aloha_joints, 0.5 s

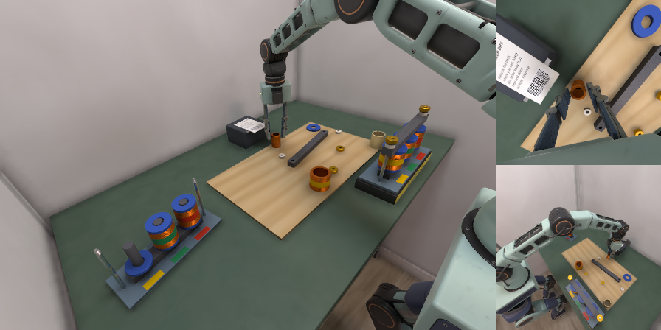R joints 17 60 -2 56 2 63 19, 658 -199 866, 0 0 -100, -62 -79 0, 42. Torso joints 349. Base. Camera 130 384 1276, 64 -52 -57, -68 -73 -9
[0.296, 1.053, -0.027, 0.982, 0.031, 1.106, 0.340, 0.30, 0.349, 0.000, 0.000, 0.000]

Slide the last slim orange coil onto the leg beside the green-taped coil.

[0.295, 1.042, -0.028, 0.982, 0.031, 1.117, 0.340, 0.21, 0.349, 0.000, 0.000, 0.000]
